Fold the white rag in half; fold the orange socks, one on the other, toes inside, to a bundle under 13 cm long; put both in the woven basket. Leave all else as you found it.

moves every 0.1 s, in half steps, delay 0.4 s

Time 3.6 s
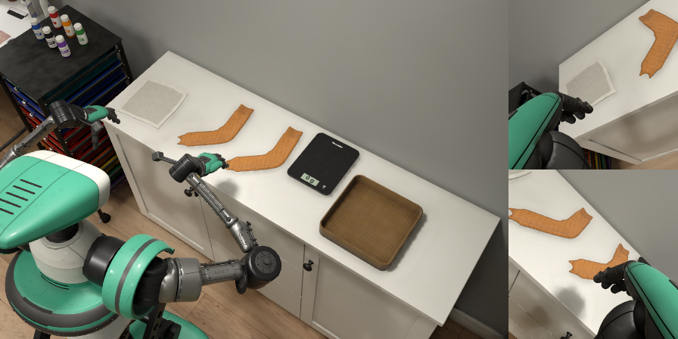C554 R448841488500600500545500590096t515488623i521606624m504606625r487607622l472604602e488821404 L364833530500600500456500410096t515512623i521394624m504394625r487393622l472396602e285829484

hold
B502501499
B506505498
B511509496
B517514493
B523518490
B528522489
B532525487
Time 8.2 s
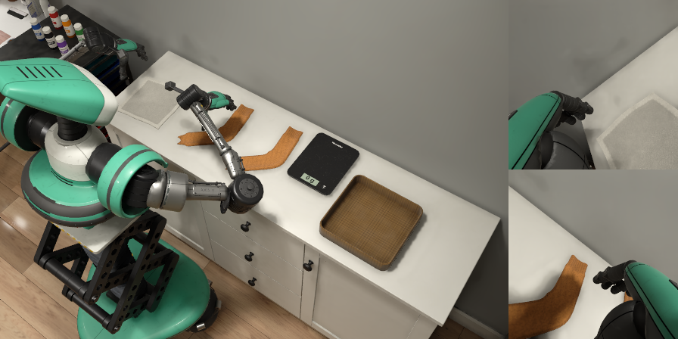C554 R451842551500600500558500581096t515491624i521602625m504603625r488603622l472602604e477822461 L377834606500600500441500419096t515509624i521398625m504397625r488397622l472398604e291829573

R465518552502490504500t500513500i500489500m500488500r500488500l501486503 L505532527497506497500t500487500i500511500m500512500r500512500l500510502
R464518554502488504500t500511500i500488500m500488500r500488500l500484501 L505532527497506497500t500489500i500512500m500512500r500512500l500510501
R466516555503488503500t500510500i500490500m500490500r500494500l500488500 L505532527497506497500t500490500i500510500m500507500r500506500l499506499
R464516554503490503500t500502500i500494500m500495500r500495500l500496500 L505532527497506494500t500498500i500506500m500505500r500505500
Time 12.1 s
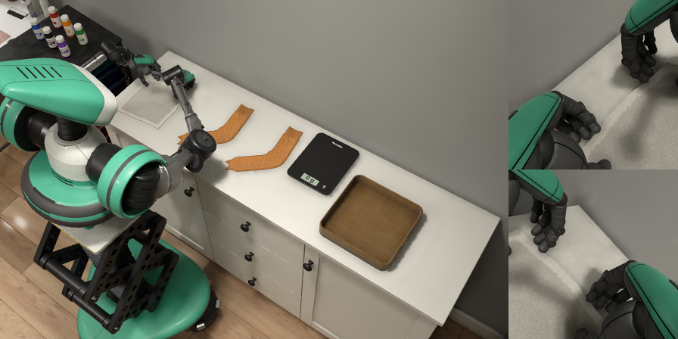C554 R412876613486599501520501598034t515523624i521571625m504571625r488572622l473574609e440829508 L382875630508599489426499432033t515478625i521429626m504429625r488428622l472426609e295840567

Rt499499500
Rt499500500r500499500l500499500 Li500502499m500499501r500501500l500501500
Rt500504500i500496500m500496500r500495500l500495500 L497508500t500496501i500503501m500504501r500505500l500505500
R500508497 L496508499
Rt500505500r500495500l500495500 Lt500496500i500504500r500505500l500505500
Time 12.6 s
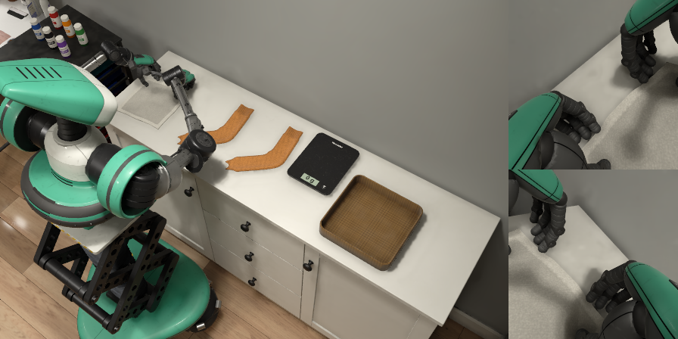C554 R412877613486599502520501598034t515522624i521571625m504571625r488572622l473574609e440829508 L382875630509599489426499432034t515478624i521429625m504429625r488428622l472426609e295840567

R500508497t500504500i500496500m500496501r500495500l500495500 L497510497t500494500i500506500m500505500r500505500l500505500
R500508497t500504500i500496500m500496501r500495500l500495500 L497510497t500494500i500507500m500505500r500505500l500505500
R500510497t500504500i500496500r500495500l500495500 L496510496m500505500r500505500l500506500
R501510496t500505500i500496500m500495500r500495500l500495500 Lt500494499i500507499m500505500r500505500l500506500
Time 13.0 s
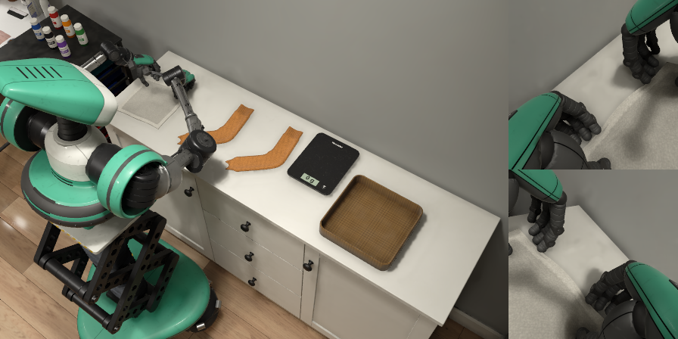C554 R411877612486599502520501598028t515525624i521568625m504568625r488567622l472569609e441829508 L382875630509599489426499432028t515475625i521432626m504432625r488433622l472431609e295840566

R501510496t500505500i500496500m500495500r500495500l500495500 L497510497t500494499i500507499m500505500r500505500l500506500
R501510496t500505500i500496500r500495500l500495500 Lt500494499m500505500r500505500l500506500
Rt499505500i500495500m500496500r500494500l500495500 L497508500i500504500m500504500r500505500l500506500
R500510497t499505500i500495500m500496500r500494500l500495500 L496508499t500496500i500504500m500504500r500505500l500506500
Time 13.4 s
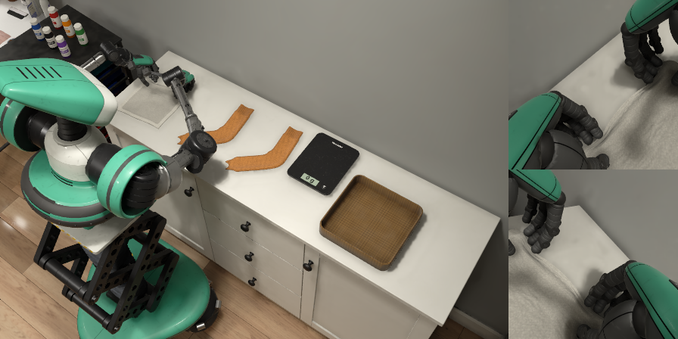C554 R411877612486599502520501598021t515528624i521564625m504564625r488562622l472564609e441829507 L381875629508599489426499432018t515471625i521438626m504437625r488438622l472437609e294840566

R500510497t499505500i500495500m500496500r500494500l500495500 L496508499t500496500i500504500m500504500r500505500l501506500
Rt500506500i500495500m500496501r500494500l500495500 L496508499i500505500m500504500r500505500l501506500
R503510497t500506500i500494500m500496501r500494500l500494500 Lt499496500i500506499m500504500r500506500
R501510496t500502499i500494499m500495500 L497508500t499495500i500507499m500505500r500505500
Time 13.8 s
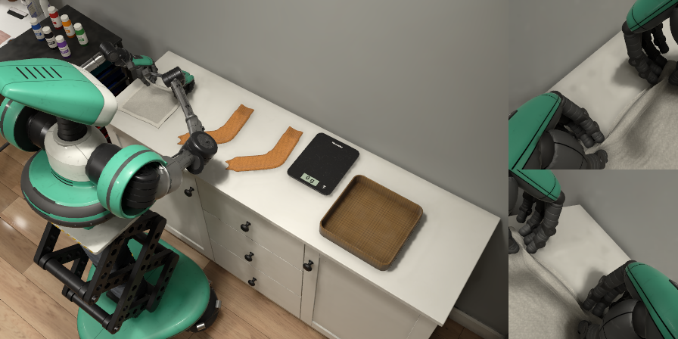C554 R411877611486599502520501598010t515533625i521558625m504558625r488554622l472557609e441830507 L381875629508599489426499432006t516465624i521445625m504443625r488445622l472445610e293840566

Ri500492499m500493499 L496508499t499494500i500504499m500505500
R501512496i500492498m500493499 L494510497t499499499i499502499m500506500
R501512493t499502499m500493499 L496510496m500507499
R500496489504500498500m500493499 L491496492503500497500t499493498i499505498m500502499
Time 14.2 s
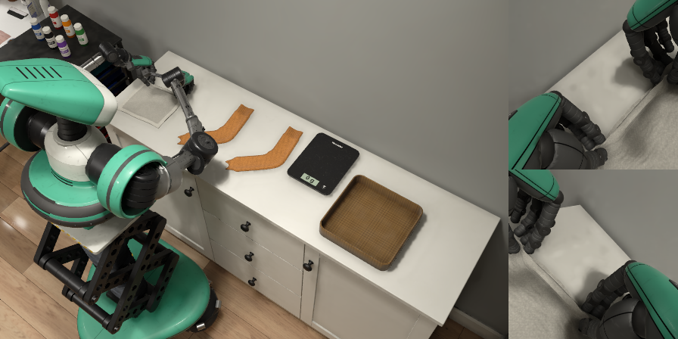C554 R411876611486599502520501598005t516535626i521554626m504556626r487548622l472550609e442830506 L380875628509599489426499432002t516464625i522447626m504446626r488452622l473451610e293840566

R495474485511500497500t499508498i499497499m500498499 L488474486508500491500t500487497i499508498m501501498
R489448476520500496500t500513497i499494498m500497498 L483450477515500484500t500483496i499510497m501502498
R483432465527500495500t500514497i499493498m500498498 L479436467519500479500t500483495
R475438450529500494500 L473442453517500478500
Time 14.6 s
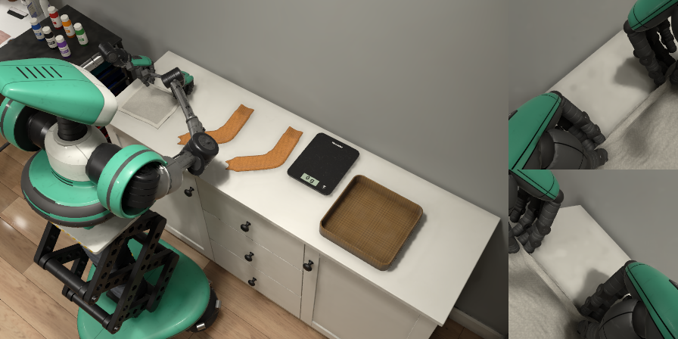C554 R411876610486599502520501598004t516532625i522551626m504552627r488547622l472549609e442830506 L380875628509599489426499432002t516465625i521446626m504450626r488453622l473451610e292840565

R468454441529500494500t500514496i498491497e532522451 L468456443517500478500i499511496m500505498
R462472435529500494500t500514495i498490496m501496498e525528447 L465472435519500477500
R459488430529500494500t500514495i498489496m501495498e515536443 L463488431519500477500m500505497
R460508428529500494500 L462506429520500478500
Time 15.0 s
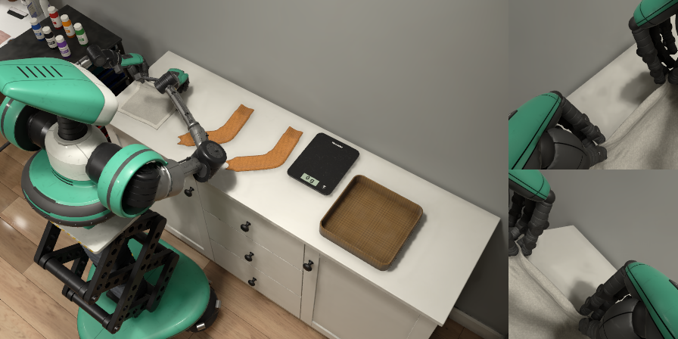C554 R407864603490597521520481596000t516536625i522552626m504551626r488547622l472549609e450834497 L376863621523597503428519433000t516462625i521446627m504447626r488453622l473451610e278836557

R460526431528500496500 L462520432520500478500
R465542443520498496500 L466536445515498484500
R473554459510498498500 L474548460508498491500
R483554477t500512496i499491497m500497498e490518472 L485548475t500488496i500511497
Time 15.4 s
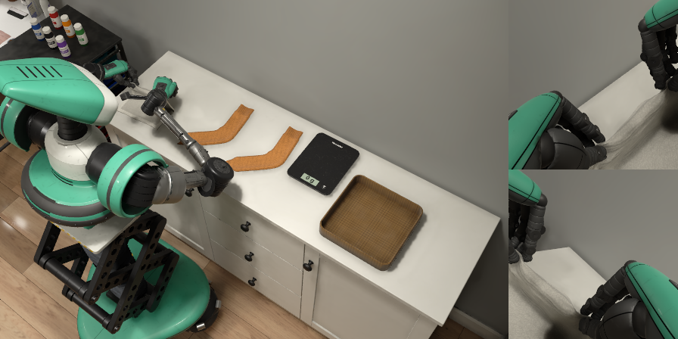C554 R399860590495590543519459589000t516536625i521551626m504550626r488547622l472549609e454842485 L369860607539591517432540438000t515461625i521445627m504447626r488453622l473451610e265837535

R492544488t500508498i499493498e495510485 L491540486t500491497i500509497m500504498
R497526494500500500500 L495524493t500492497
hold
Rm500498499
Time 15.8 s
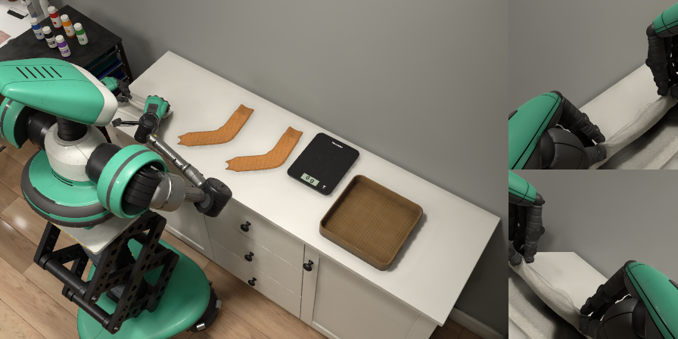C554 R393870580496586551517450585000t516536625i521551626m504550626r488547622l472549609e451849475 L363868598546586524437550441000t516461625i521445627m504447626r488453622l473451610e261836518

Lt500489497m501502499
hold
R500498500496500499500t500505498i500497499m500501499r499504500l499503501 L500500500497500503500t500493498i500502499m500498500r499496500l499496500
R500498500490500499500t500495499i500509501m500512500r499517502l498513501 L500498500495500509500t500505500i500491501m500488501r499486501l498488501
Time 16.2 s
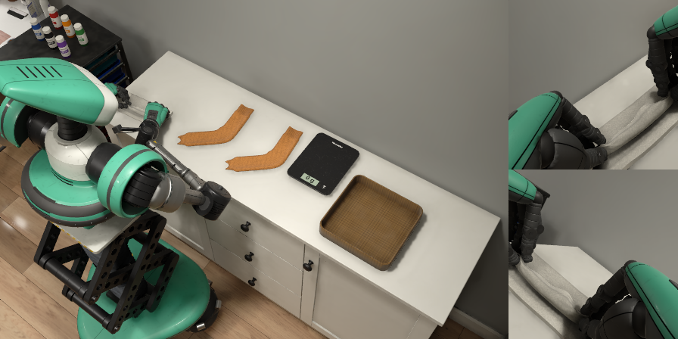C554 R393873580496586551517450585000t516536625i521551626m504550626r488547622l472549609e451850474 L363871597546586523436550441000t516463625i521448626m503448625r488453622l473451610e261836518

R501496499487500499500t499486499i500520500m500518500r498527502l499521501 L500496500495500512500t499515499i500481500m500479501r499477500l498476501
R501496499487500499500t500485500i500523500m500520501r500520500l501521499 L499496499495500512500t500517499i500478500m500484500r500478500l500478500
R501496499487500499500t500488500m500514500r502508498 L499496499493500513500i500483498m500488499r501486499l501488499
R500496497486500498500i500508498r502505498l501508499 L499496499493502513500r501493499l502493499
R500496497486500498500l501505500 L499496499495502512500i500498499l501496499
